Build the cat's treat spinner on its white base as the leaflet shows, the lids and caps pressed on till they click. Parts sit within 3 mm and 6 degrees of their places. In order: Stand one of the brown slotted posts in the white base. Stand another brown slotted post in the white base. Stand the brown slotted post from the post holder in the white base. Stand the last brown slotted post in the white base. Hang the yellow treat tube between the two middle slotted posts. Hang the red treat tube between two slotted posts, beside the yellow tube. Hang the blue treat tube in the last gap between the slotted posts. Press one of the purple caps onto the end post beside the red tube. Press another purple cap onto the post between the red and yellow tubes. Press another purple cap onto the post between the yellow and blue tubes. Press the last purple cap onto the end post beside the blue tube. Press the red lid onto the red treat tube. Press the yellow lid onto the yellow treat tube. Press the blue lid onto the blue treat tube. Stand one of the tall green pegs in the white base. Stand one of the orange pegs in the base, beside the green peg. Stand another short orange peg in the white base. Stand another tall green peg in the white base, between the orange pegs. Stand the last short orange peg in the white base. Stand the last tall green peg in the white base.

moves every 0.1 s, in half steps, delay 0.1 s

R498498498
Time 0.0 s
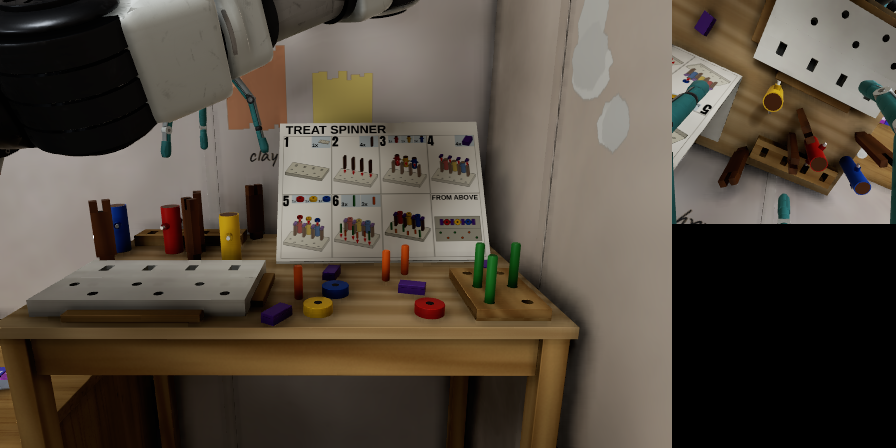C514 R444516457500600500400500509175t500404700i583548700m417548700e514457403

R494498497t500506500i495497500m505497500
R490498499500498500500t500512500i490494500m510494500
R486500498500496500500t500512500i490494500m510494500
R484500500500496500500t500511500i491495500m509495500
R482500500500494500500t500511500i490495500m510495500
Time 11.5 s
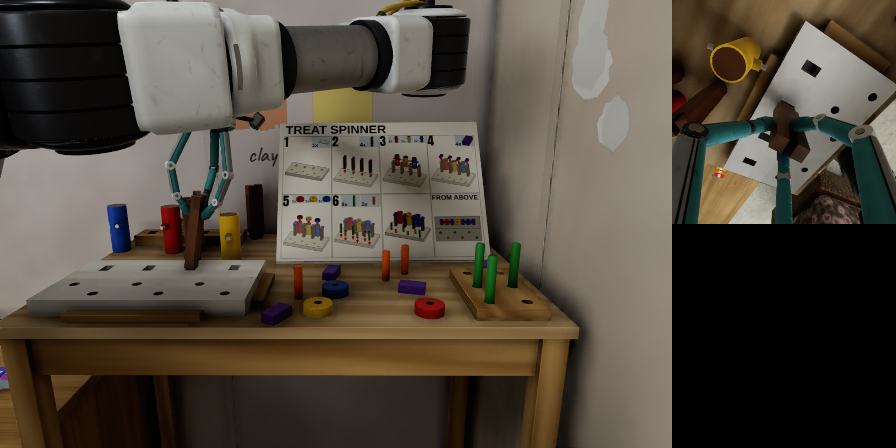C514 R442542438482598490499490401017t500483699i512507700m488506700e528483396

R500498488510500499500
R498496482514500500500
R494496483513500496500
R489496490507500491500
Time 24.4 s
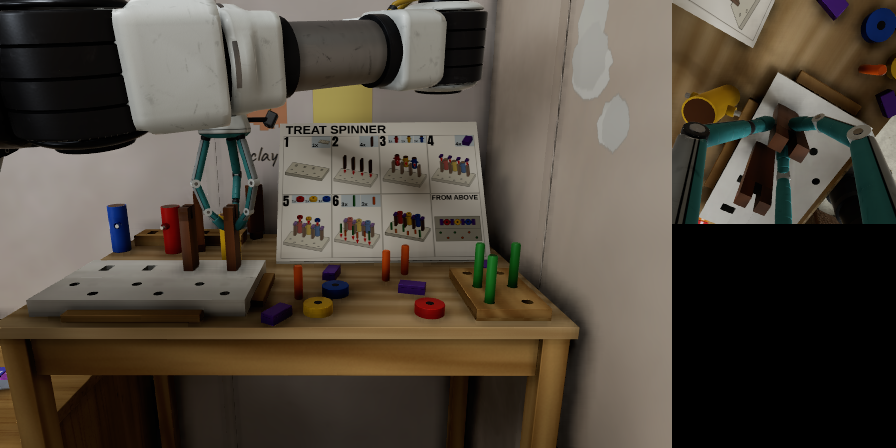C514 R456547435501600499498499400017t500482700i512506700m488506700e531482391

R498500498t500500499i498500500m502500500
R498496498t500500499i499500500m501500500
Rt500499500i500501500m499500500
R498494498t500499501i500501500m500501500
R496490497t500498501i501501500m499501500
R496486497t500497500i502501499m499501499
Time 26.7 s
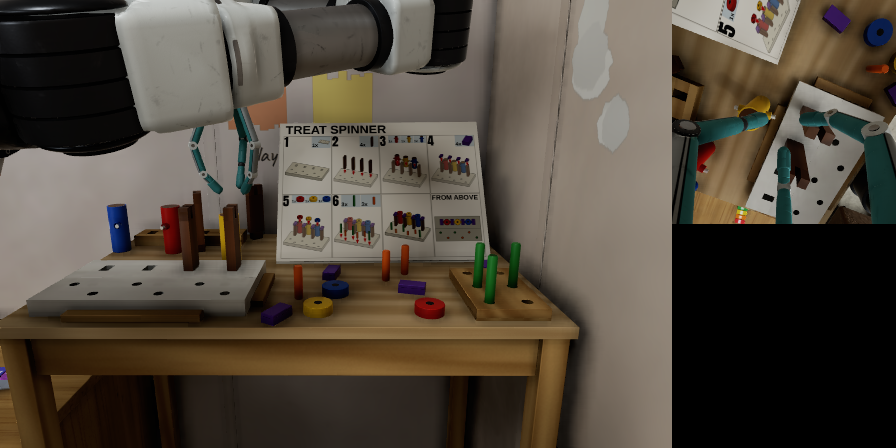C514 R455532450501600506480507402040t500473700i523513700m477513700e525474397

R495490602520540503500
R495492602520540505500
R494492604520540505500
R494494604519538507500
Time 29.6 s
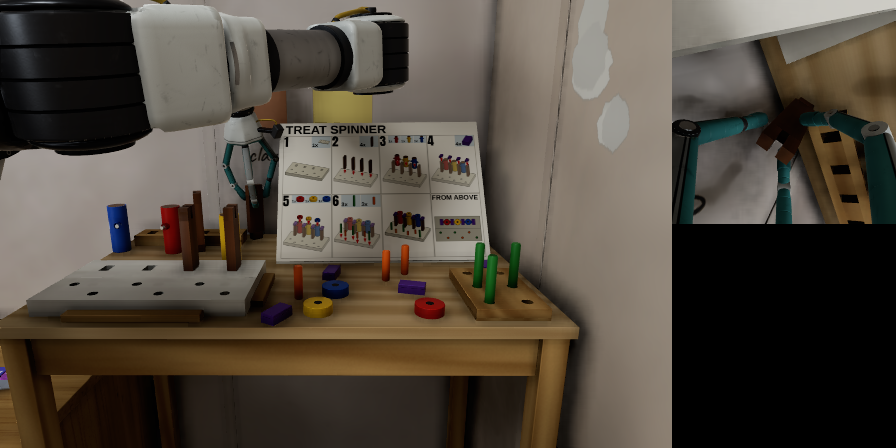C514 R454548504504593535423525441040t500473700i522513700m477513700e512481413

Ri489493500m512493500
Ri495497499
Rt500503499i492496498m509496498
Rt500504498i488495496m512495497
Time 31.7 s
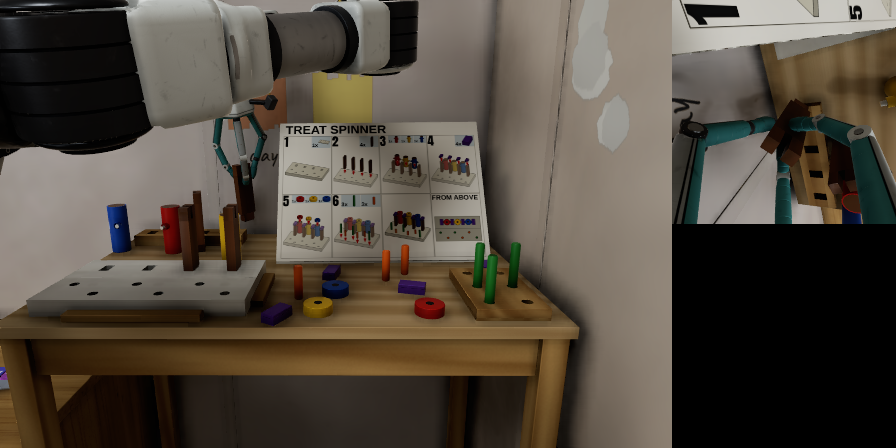C514 R450534492502594533433526431017t500482699i512506700m488506701e515474410

R442466408493472495500
R432474400493470495500
R427480398493470495500
R421486395492468497500
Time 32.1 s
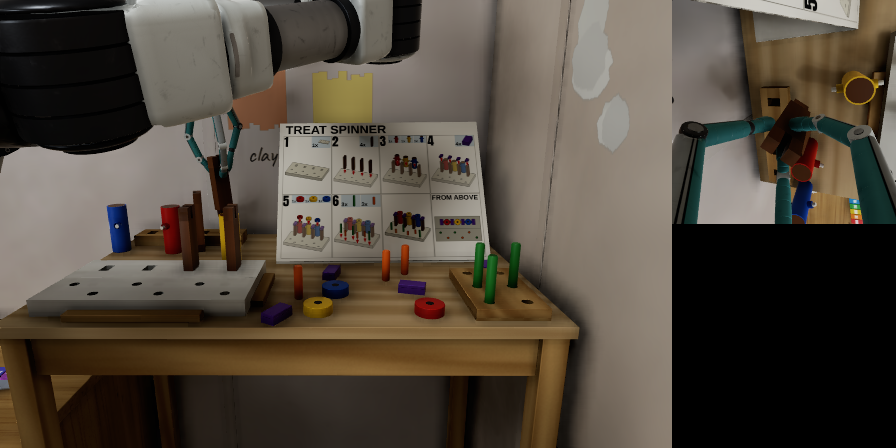C514 R438528474499596529448525418017t500482699i511506700m488506701e514470408

R419490396492468497500
R416498400492468497500e473488519
R412502404492468497500e464486526
R407508407492468497500e458486531
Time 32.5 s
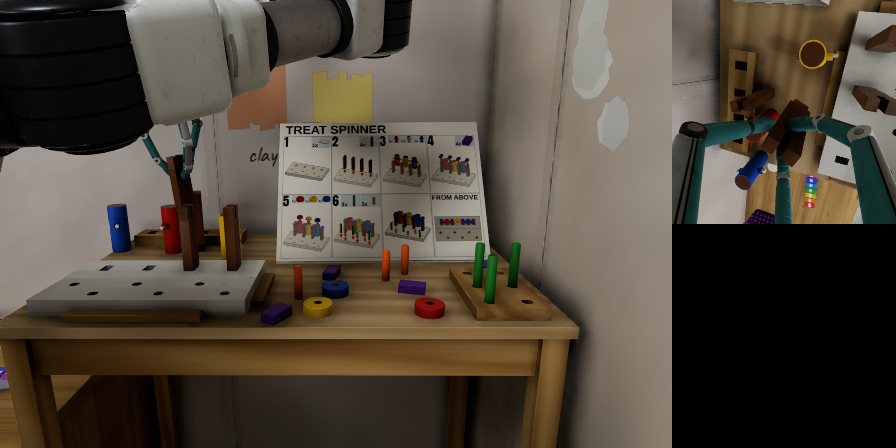C514 R424527455496597525465522409017t500482699i511506700m488506701e509467412

R405514411492468497500
R406522419494468497500
R408528433494470497500
R417532457494474499500
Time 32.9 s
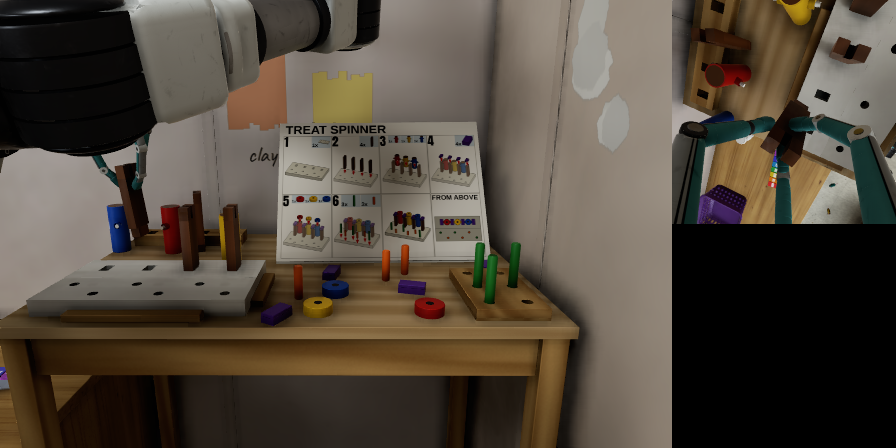C514 R409530442494598521482520404017t500482699i511506700m488506701e501465418

R430534481496478499500
R455532502498484500500
R476528511498490500500
R490516511
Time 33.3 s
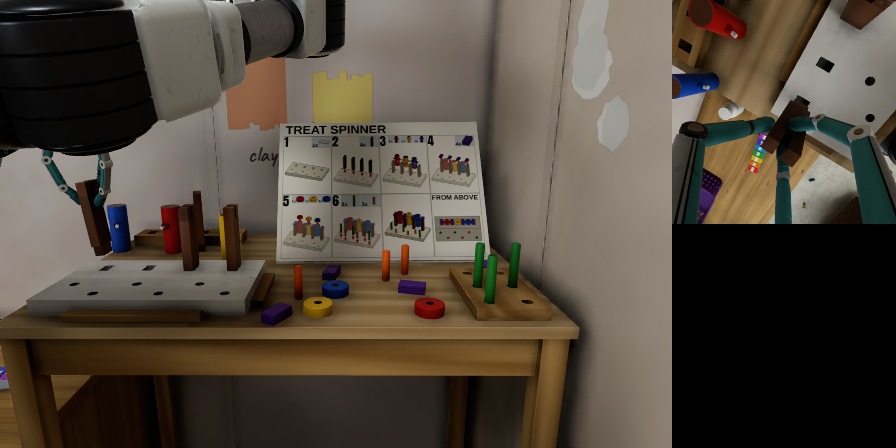C514 R397536437492598518497517402017t500482699i511506700m488506701e490467424

R497506506500498502500
hold
hold
hold
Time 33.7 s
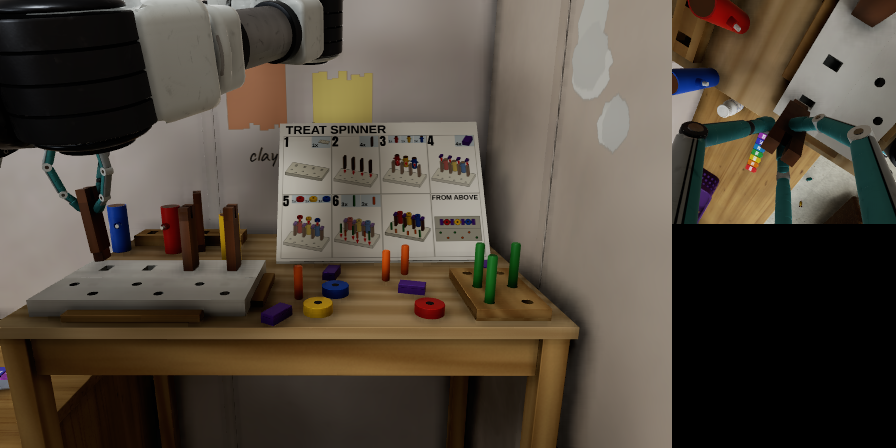C514 R396539438491598517499517401017t500482699i511506700m488506701e490470425

hold
R498502500495500495500
R498506500489500490500
R496510501485500488500
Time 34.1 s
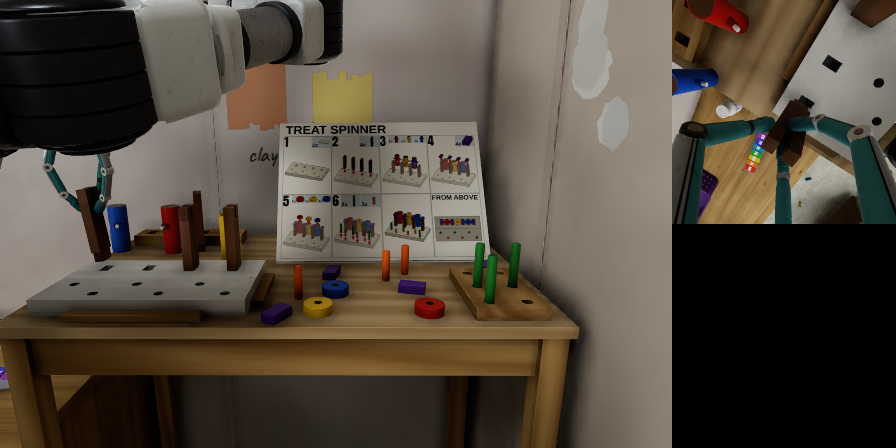C514 R396539438493599515499515401017t500482699i511506700m488506701e490470425

R496512501485500488500
R498512500
R498510500495500495500
R496506501
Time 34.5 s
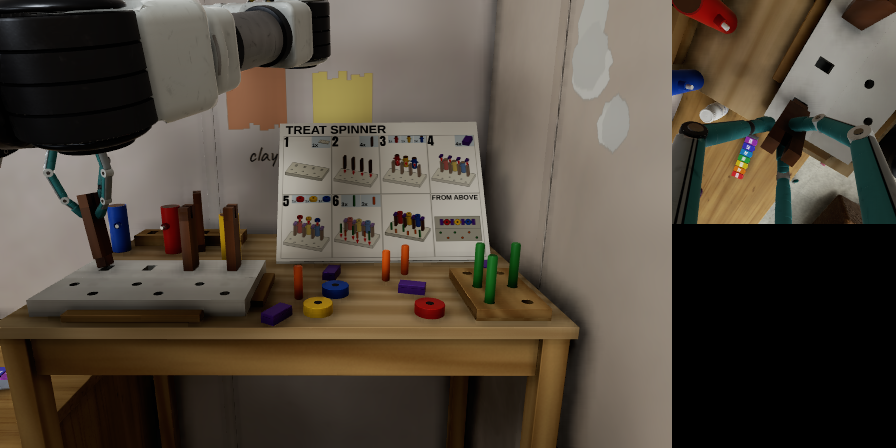C514 R396542438499600507500507400017t500482699i511506700m488506701e485471428

R494502503
R492498499506498499500
R493498491510498499500
R496498483514498500500
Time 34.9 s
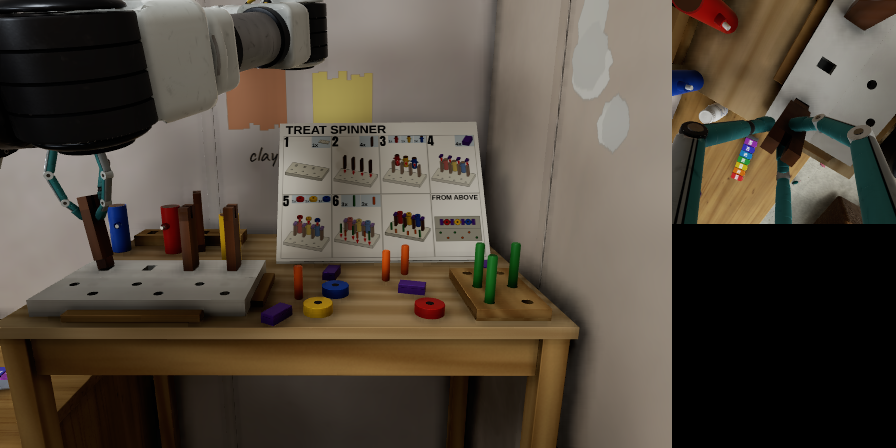C514 R395542438499600509500509400017t500482699i511506700m488506701e484470428

R500498484514500502500
R506498489509500507500
R511498493504500513500
R515500496502500514500
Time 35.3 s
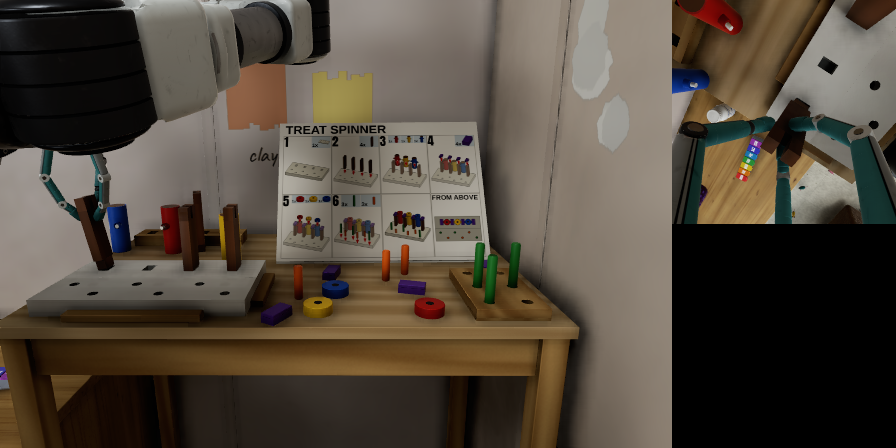C514 R396542437496599516500516401017t500482699i511506700m488506701e488470427

R515500496500500514500
R515500496500500514500
R512502498500500514500
R514504498500500514500
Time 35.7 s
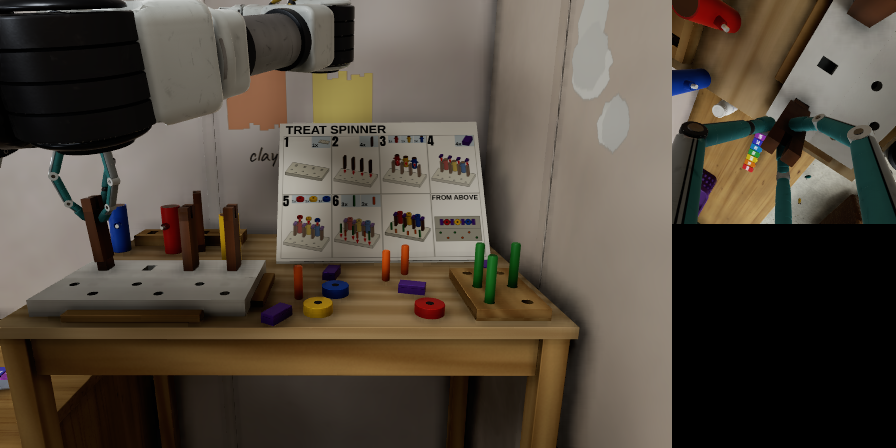C514 R398542436488598516499516401017t500482699i511506700m488506701e494473424

R510506497501500510500
R506506497
R501510496500500502500
R496512497e511504495
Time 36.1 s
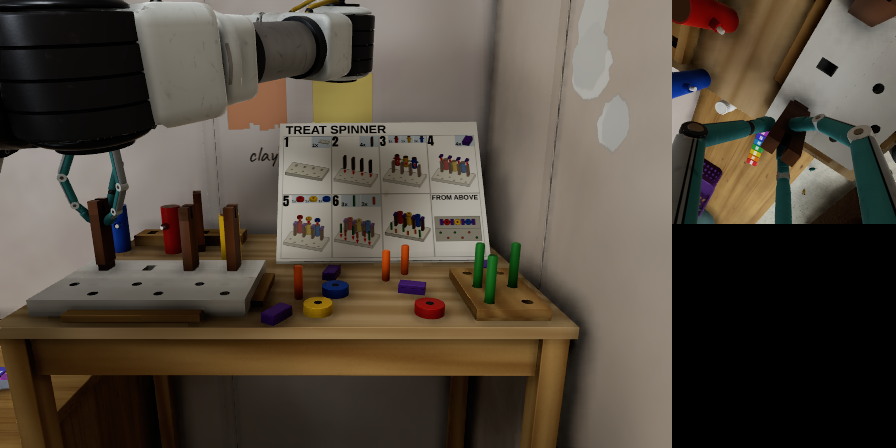C514 R400544436482597516498516401017t500482699i511506700m488506701e501476421

R496512497
R498510498
R498512498
hold
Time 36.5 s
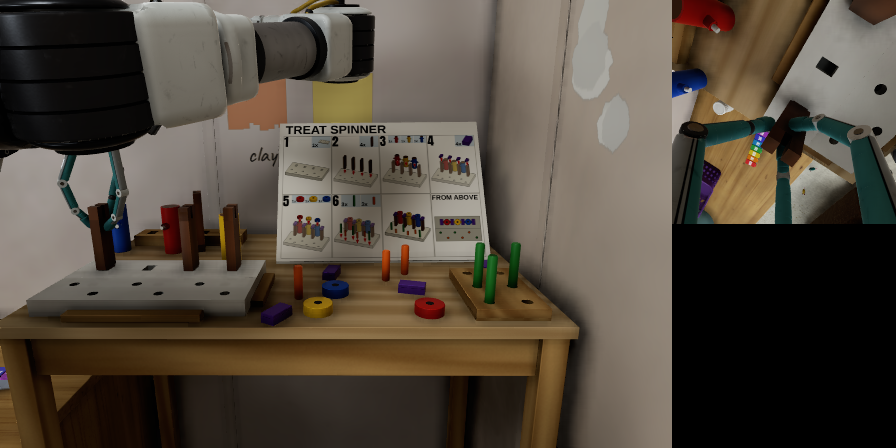C514 R400546436482597516498516401017t500483699i511506700m488506701e501477421

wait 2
R498498500t500500501i499500499m502500499
R498496500t500500501i499500500m501500500
R498494500t500499500i501500500m500501500
R496492497t500499499i501500500m499501500
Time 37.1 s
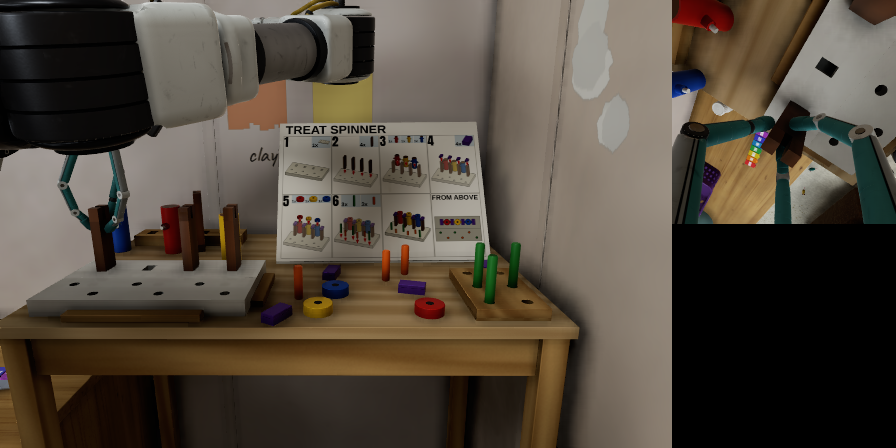C514 R400546436482597516498516401020t500482700i513507700m486506701e501477421

R496492497t500498499i501501500
R498488498t500497500i501502500m498501500
R498480498t500492500i509506499m492505499
R498466498t500489500i511507499m489507499
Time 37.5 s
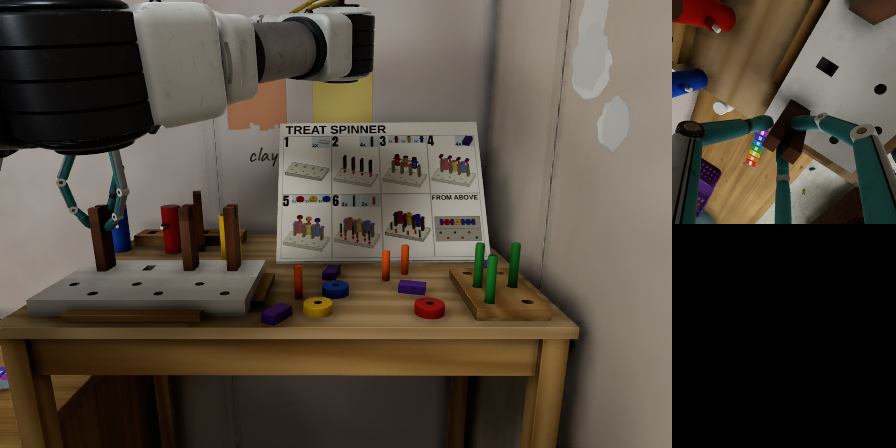C514 R400545436482597516498516401027t500477699i516509700m483508701e501476421

R498444498t500492500m492506498
R496428497t500498500m496503499
R496442497t500502501
R496468497
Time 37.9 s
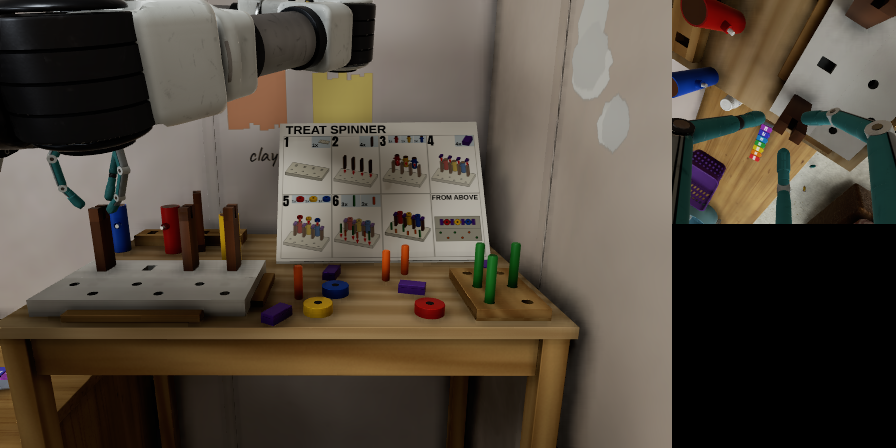C514 R400534436482597516498516401045t500471699i525514699m475514699e501471420

R498490500t500501500
hold
hold
R507496511498496498500t500502500i498499500m502499500
R514494528499494496500t500506499i493496498m507496498
